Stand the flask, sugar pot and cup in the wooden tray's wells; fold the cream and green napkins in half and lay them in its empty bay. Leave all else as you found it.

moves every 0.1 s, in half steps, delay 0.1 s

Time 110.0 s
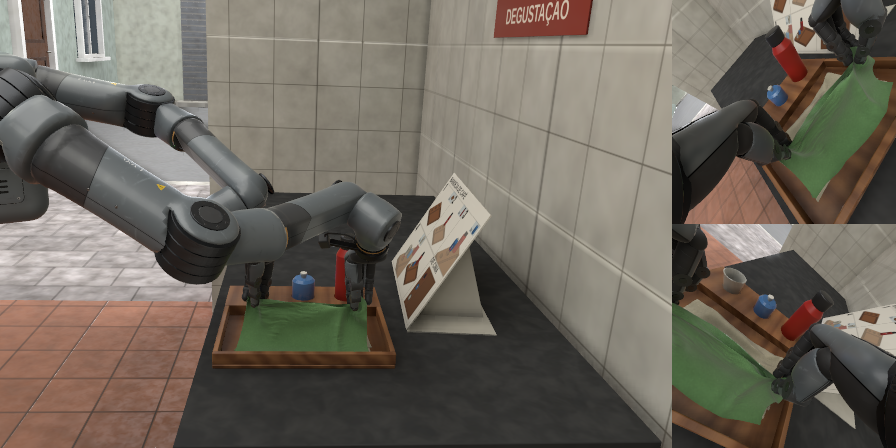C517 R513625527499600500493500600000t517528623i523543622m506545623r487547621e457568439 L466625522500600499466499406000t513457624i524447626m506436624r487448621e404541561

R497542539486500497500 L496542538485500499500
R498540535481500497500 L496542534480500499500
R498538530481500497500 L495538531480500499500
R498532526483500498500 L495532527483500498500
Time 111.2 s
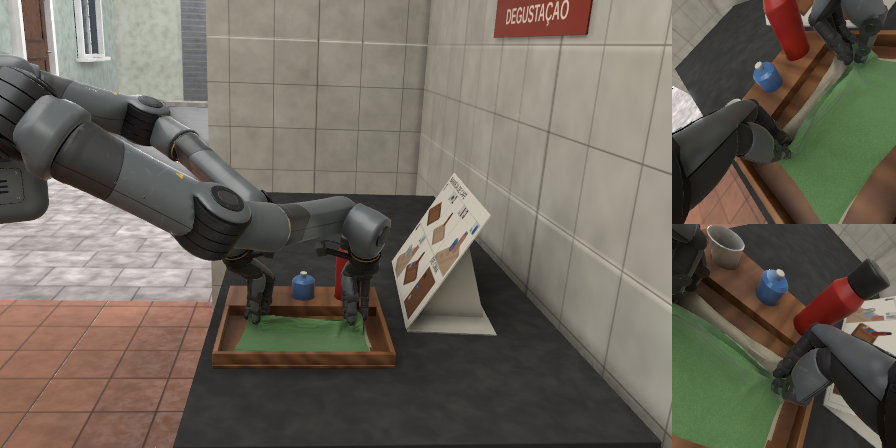C517 R512639538501598480493520598000t517528623i523543622m506545623r487547621e457567460 L465639534502598480466481408000t513457624i524447626m506436624r487448621e397547574

hold
hold
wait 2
Rt501509498i500502500m500504500r500505501 Lt504490496i499508497r500496501
Rt500503500i501513503m500511501r499510500 Lt504505499i501493500m500498500r499492500
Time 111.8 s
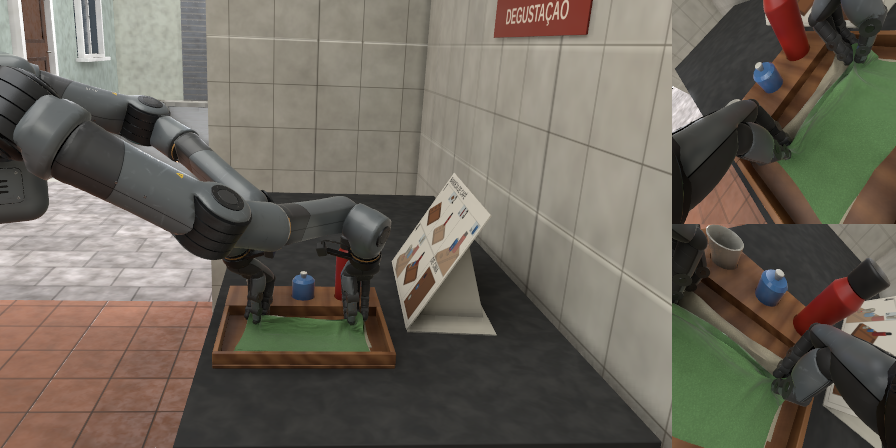C517 R512639538501598481493520598000t517528623i523543622m506545623r487547621e457567461 L465639534502598480466481408000t513457624i524447626m506436624r487448621e397547574

Rt500499501i502520503m500523503r498521502 Lt503515500i501487500m500497501r499487500
Rt500497501i502522502m500518501r499515500 Lt504518500i501485499
Rr499510500 Lt501514500r499492500
Ri501508499 Lt500506500i500496499
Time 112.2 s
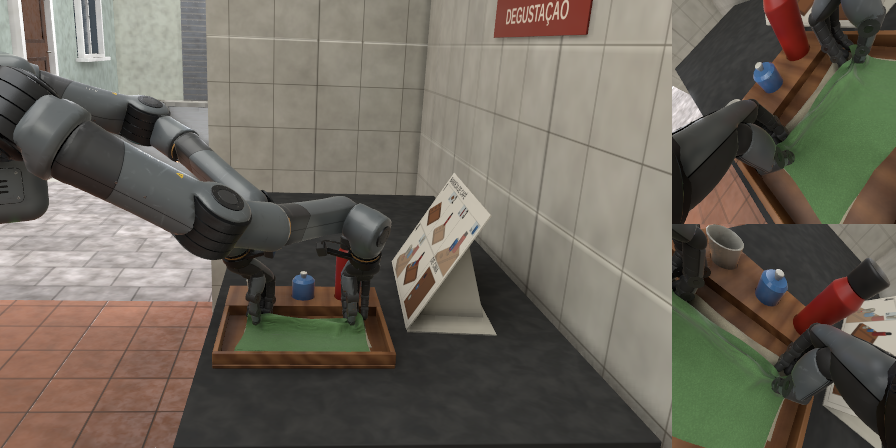C517 R512639538501598481493520598019t517528623i525562625m506565625r486566622e457567461 L465639534502598480466481408020t517471624i525435625m506433624r486435621e397547574

hold
hold
hold
R497496501t500498500i500502500m500502500r500502500 L499496502t500501500i500498500m500498500r500498500
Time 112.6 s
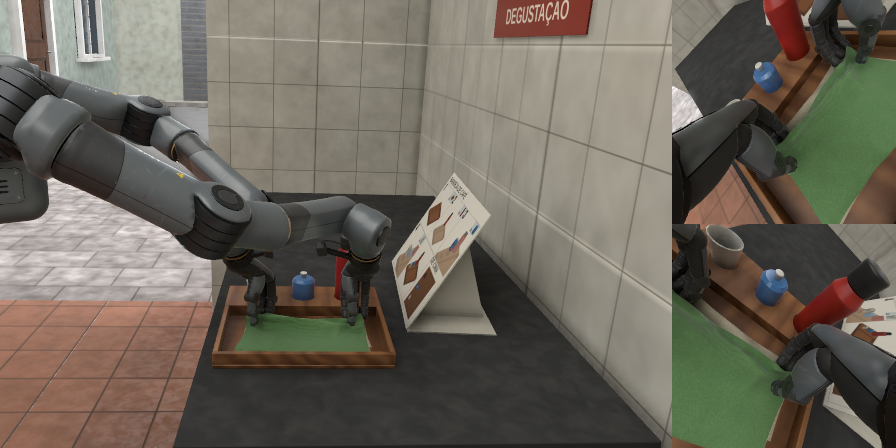C517 R512639538501598481493520598024t517527623i525567625m506567625r486567621e457567461 L465639534502598480466481408025t517474624i525433624m506433625r486433621e397547574

R497480501 L499480502
R500462500t500497500i500502500m500503500r500502500 L500460500t500503500i500497500m500497500r500497500
R501450498508500502500t500493500i501506500m500507500r499507500 L499448497509500500500t500507500i501494500m500493500r499493500
R500442496519500503500 L498442495519500503500m500494500
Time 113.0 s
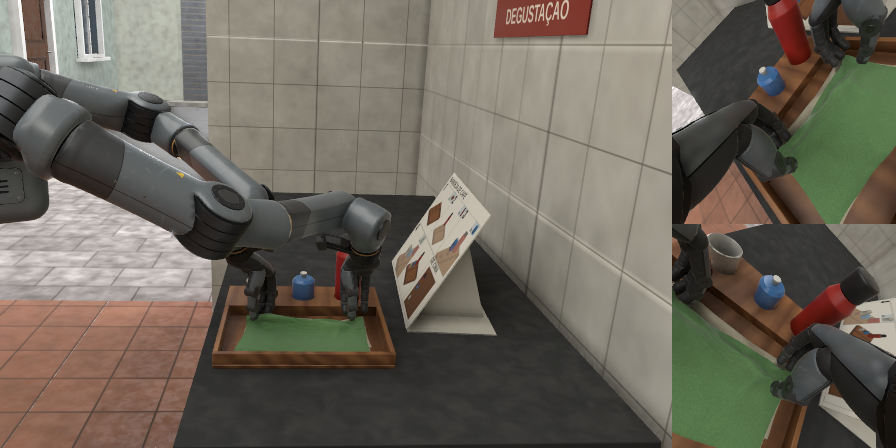C517 R512633539501598481493519598028t517524623i526569625m506569625r485570621e458566457 L465633534502598480466482408029t517476624i526430624m506430625r485430621e398543576

R500432491528500503500 L498432495528502503500
R505424487529500504500i500502500 L497424496528502503500r500499500
R511414479519500503500e509480453 L491414513519500503500
R519408472e514466465 L481408528e483448536
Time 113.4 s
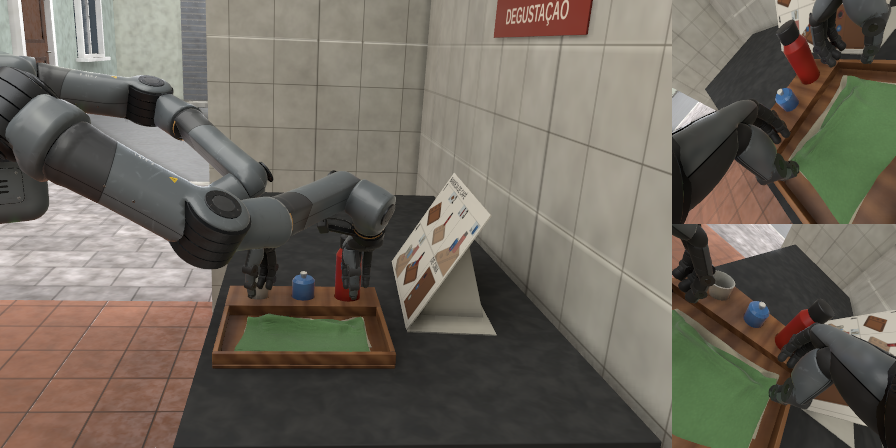C517 R513620537500600498493502600039t517519623i526575625m506575625r485576621e459566448 L464620534501600497465497406039t517481623i526426624m506425625r485425621e401535572

R523406469e517462473 L475406539
R523410469 L472410540
R520424470 L477424531
R516444474 L485444519
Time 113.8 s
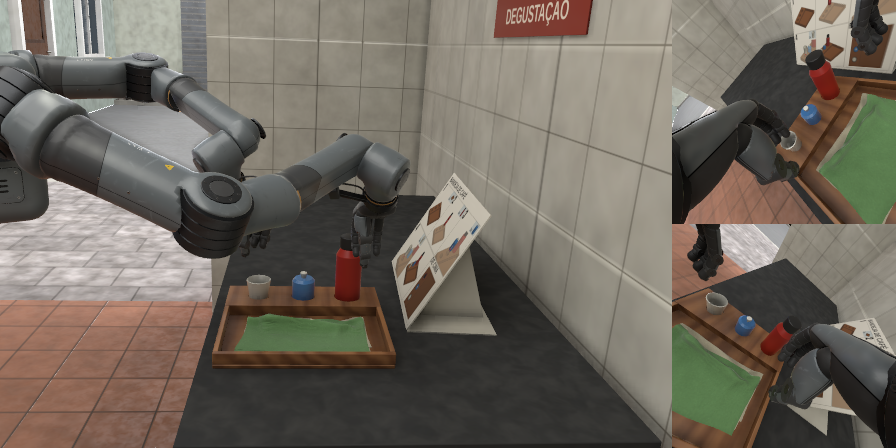C517 R517600531500600501493499600040t517519623i526575625m506575625r485576621e462559441 L460600541501600500465500406040t517481623i526425624m506425625r485425621e396524581

R510470485 L494470508
L498490504
hold
hold
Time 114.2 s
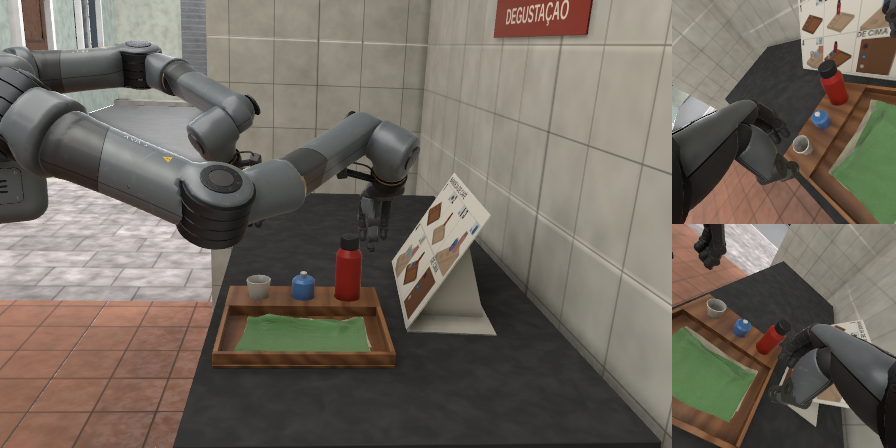C517 R519593527499600501493499600040t517519623i526575625m506575625r485576621e463556440 L458593544500600500465500406040t517481623i526425624m506425625r485425621e393519585

hold
R498498499
hold
hold
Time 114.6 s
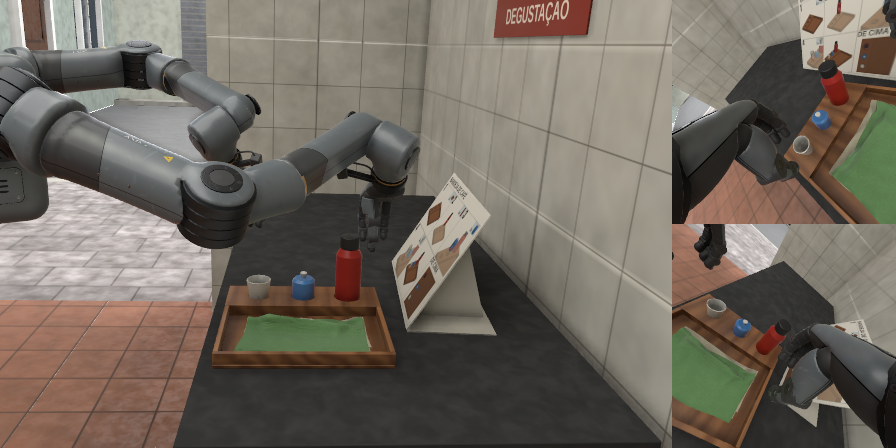C517 R519593527499600501493499600040t517519623i526575625m506575625r485576621e463556440 L458593544500600500465500406040t517481623i526425624m506425625r485425621e393519585

hold
hold
hold
hold
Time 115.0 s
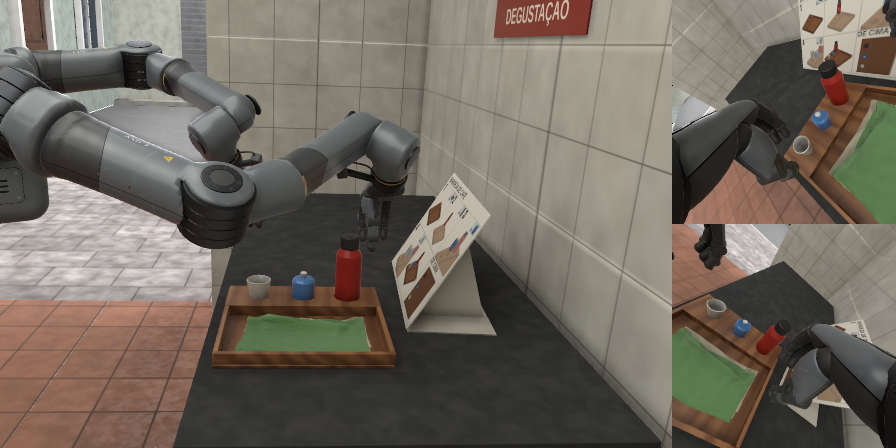C517 R519593527499600501493499600040t517519623i526575625m506575625r485576621e463556440 L458593544500600500466500406040t517481623i526425624m506425625r485425621e393519585

hold
hold
hold
hold
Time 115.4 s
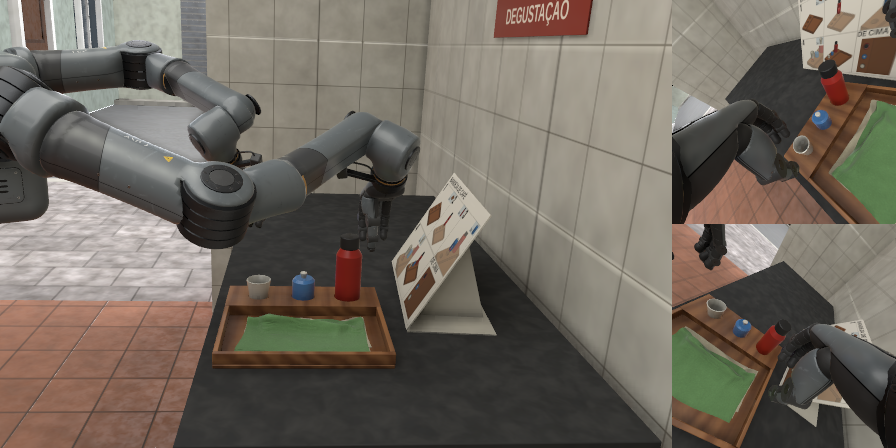C517 R519593527499600501493499600040t517519623i526575625m506575625r485576621e463556440 L458593544500600500465500406040t517481623i526425624m506425625r485425621e393519585

done
